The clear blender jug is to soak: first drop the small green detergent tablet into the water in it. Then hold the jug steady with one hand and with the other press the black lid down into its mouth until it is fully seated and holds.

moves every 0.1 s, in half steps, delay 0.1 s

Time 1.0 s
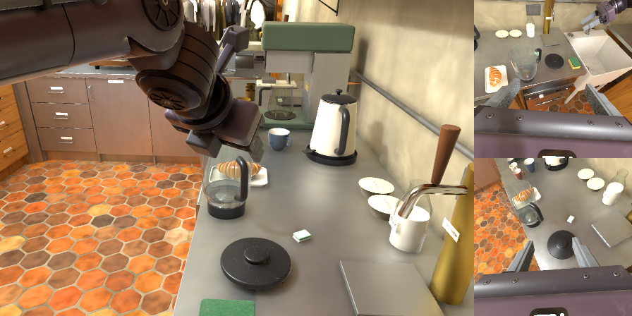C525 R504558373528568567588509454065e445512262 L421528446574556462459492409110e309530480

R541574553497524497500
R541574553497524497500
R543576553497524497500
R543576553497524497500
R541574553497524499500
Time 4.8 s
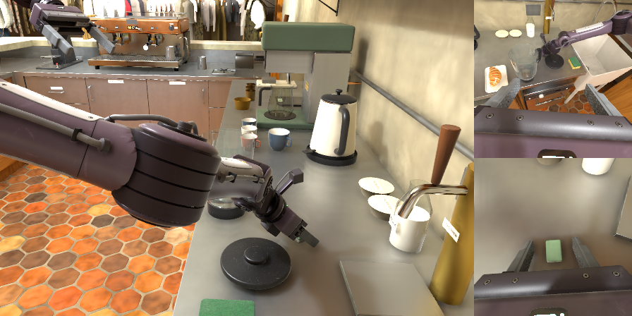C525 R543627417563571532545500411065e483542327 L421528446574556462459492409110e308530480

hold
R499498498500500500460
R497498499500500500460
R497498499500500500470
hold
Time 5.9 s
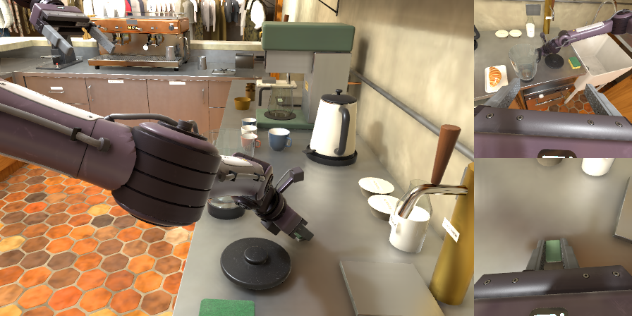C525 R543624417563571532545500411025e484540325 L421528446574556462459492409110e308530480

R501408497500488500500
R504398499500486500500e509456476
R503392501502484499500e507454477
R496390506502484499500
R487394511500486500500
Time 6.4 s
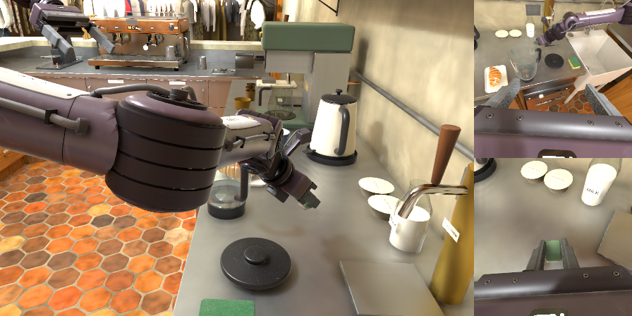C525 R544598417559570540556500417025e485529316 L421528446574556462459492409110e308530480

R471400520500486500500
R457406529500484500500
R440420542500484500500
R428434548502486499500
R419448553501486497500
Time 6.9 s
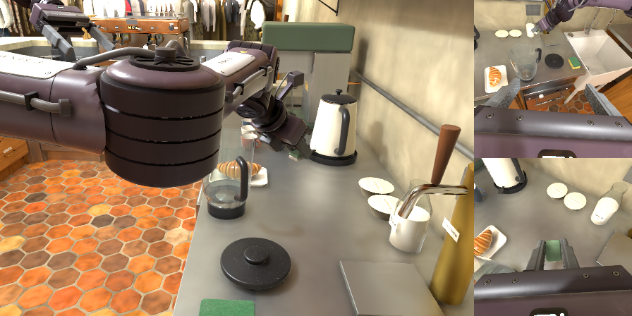C525 R533574426553569549567501426025e486523317 L421528446574556462459492409110e308530480

R413462555499484498500
R410472558500484500500e506490549
R407484557502486499500e504492549
R407496555502486499500e504500549
R412512551500484500500e498506551
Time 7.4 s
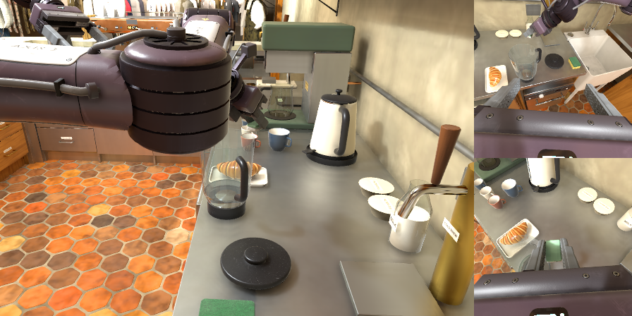C525 R509566441547568556577500436025e487521329 L421528446574556462459492409110e308530480

R436528537500488500500
R461540522502492499500
R483548506
R495548498
R501544496
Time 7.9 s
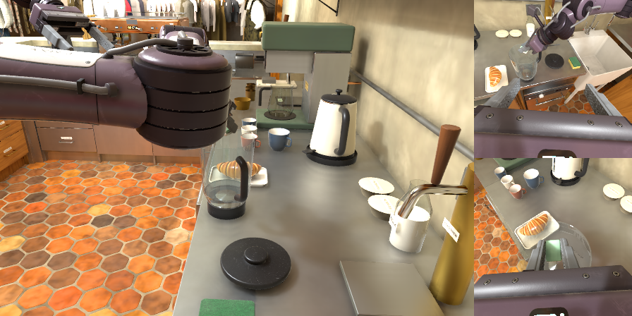C525 R497576449542568560582500442025e487526333 L421528446574556462459492409110e308530480

R499534498
R499516498
hold
R499498496
hold
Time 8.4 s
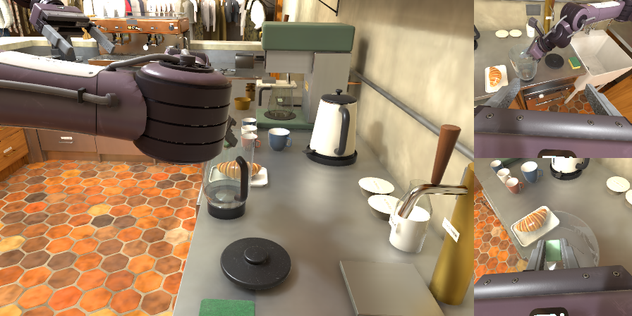C525 R497582449542568560582500442025e487527332 L421528446574556462459492409110e308530480

hold
R499498498500500500520
hold
hold
hold
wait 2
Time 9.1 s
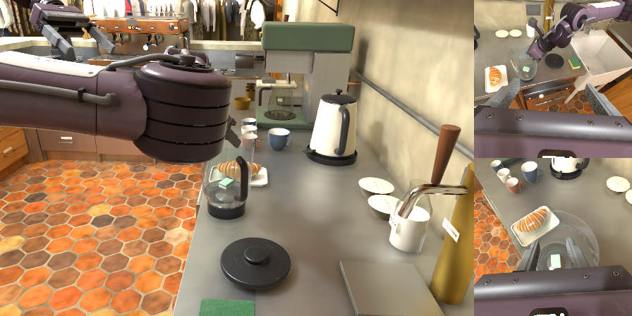C525 R497582449542568560582500442045e487527333 L421528446574556462459492409110e308530480

hold
hold
hold
R499486496500500500535 L508512499499498498500
R499470496 L521528499501494497500
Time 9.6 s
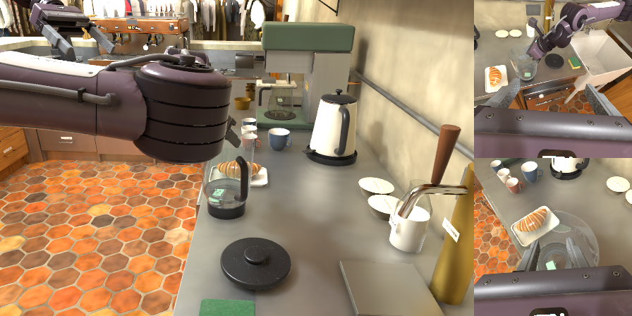C525 R497581449542568560582500442045e487527333 L422529446574555462460492409110e308531480

R499450492500504500500 L534548501501490497500
R502442480500508500500 L545564502501488496500
R506444456501514497500 L551574502502486493500
R510458429501520497500 L555580500502484493500
R513476413501522497500 L554582498502484493500
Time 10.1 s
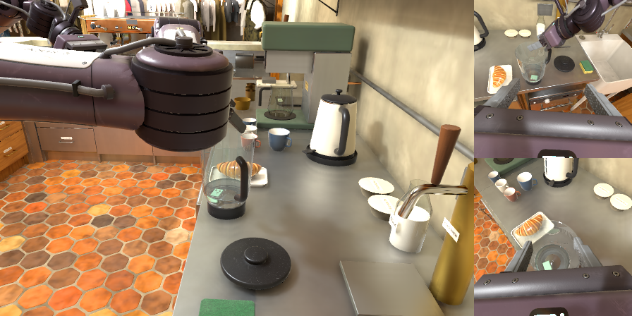C525 R498568440549567556576500435080e487522329 L435547448580552471470494405110e312540479

R515496408501524497500 L554584496502484493500
R514516411501524497500 L554584496502482493500
R515530415501524497500e493502454 L552586497502482493500
R515544419501524497500 L550586498502484493500
R513552428501524497500 L549586496502484493500
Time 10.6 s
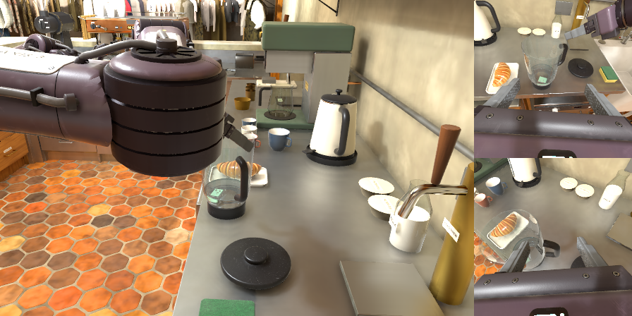C525 R503573416562565545559500419080e486523314 L450571447587548485484497401110e318556473

R512562435501524497500 L549586494502482493500
R511566439501524496500 L549586494502482493500
R510570444501522496500 L549586494502484493500
R508572451501522497500 L547586495502484493500
R509574452501524497500 L547586495502484493500
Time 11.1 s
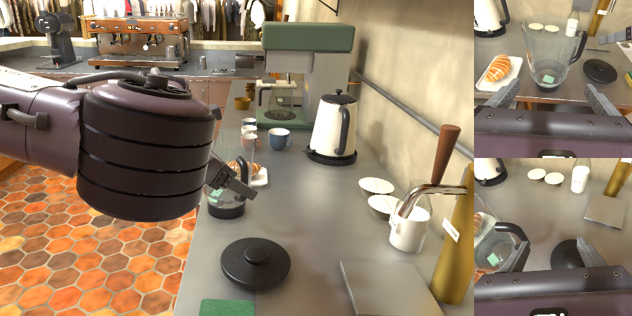C525 R506592400572562531540499408080e483529308 L464595446590543499499499400110e325571463

R506576456501522497500 L547584495502484493500
R504570463503520497500 L545580495502484493500
R504560469501518497500 L539570495502486495500
R500542477501512497500 L528552495502490495500
R499526485501508497500 L516534499501492496500
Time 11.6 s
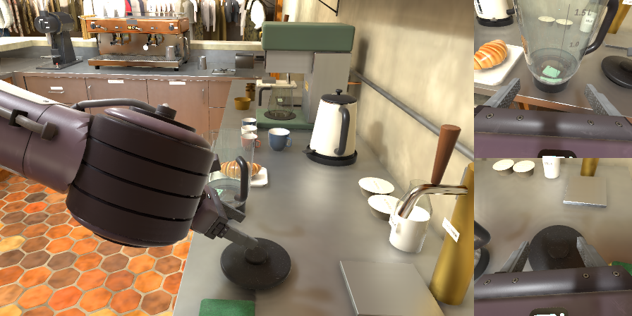C525 R508610391578560518523500403080e483533308 L476615444592538511512500401110e336580452

R498510494 L506516500
hold
hold
R497498499
hold
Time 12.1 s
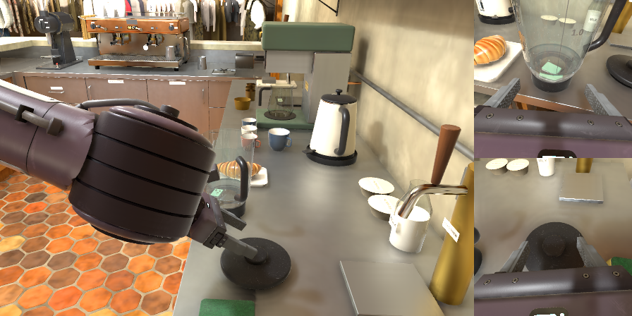C525 R508611390578560517521500402080e483533308 L477617444592537513514500401110e338581450

hold
hold
R496498501
hold
L494496500
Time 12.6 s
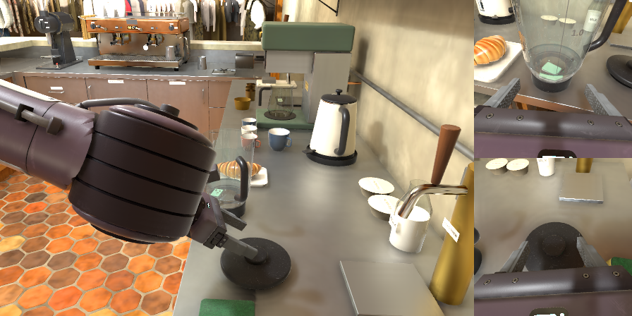C525 R508611390578560517521500402080e483533309 L477617444592537513514500401110e338581450

hold
L496498501
hold
hold
R503508501 L513506502500498500500
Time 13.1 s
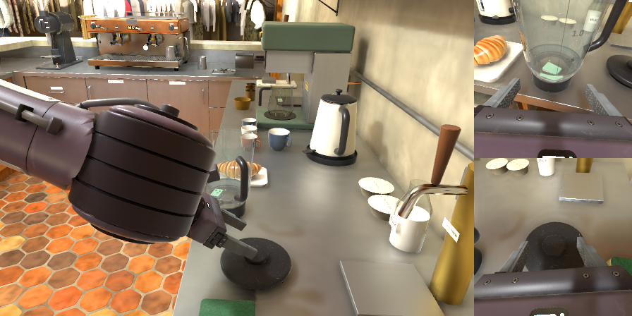C525 R508611390578560517521500402080e483533309 L477617445592537513514500401110e338581450

R507516502500502500500 L531514504
R511520502 L542518505500498500500
R513524502 L547520507501496502500
R512524504 L544518506
R511522502 L540514505
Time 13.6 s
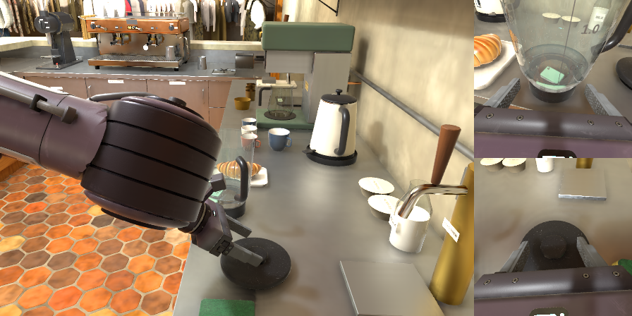C525 R512618391578560516520500402080e484532313 L488622446591538515516500401110e350582447

R509518501 L534512505
R505514502500500500500 L527508505
R503508501 L514506504
L503500501
hold
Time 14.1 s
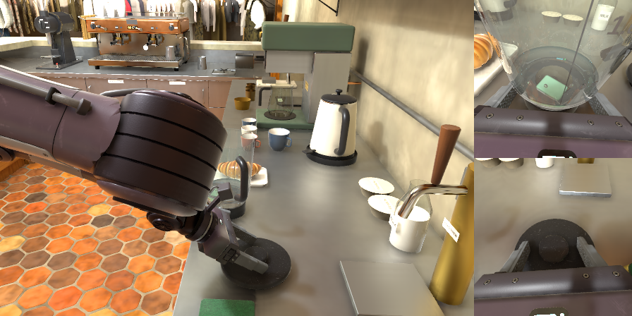C525 R514621391578560516520500402080e485531315 L495625447591538515516500401110e357581445

hold
hold
hold
hold
R496500501
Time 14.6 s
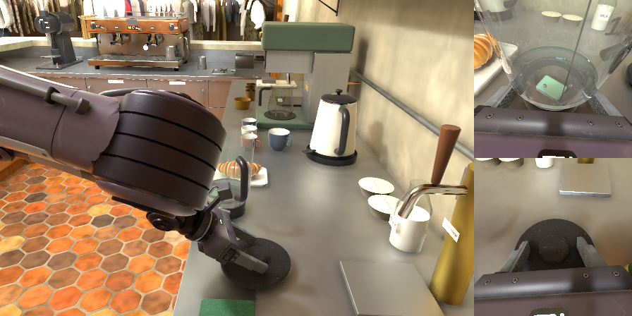C525 R514621391578560516520500402080e485531315 L495625447591538515516500401110e357581445

hold
R496498499
hold
hold
R498498501500500500460 L496498501501500497460
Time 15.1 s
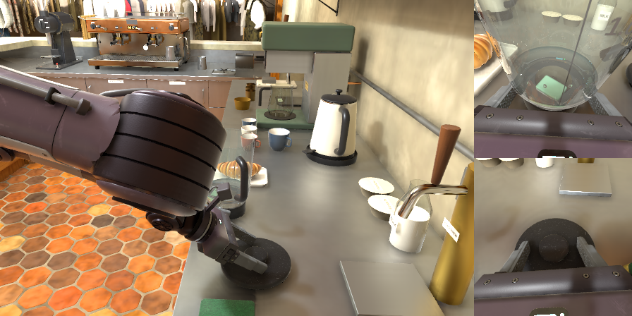C525 R514621391578560516520500402080e485532315 L495625447591538515516500401110e357581445

R498498501500500500460 L496498501501500497460
R496498499500500500460 L497500499500500500460
R496498499500500500460 L497498499
R497498499500500500460 L498496501500500500460
R498498501500500500460 L497496499500500500490
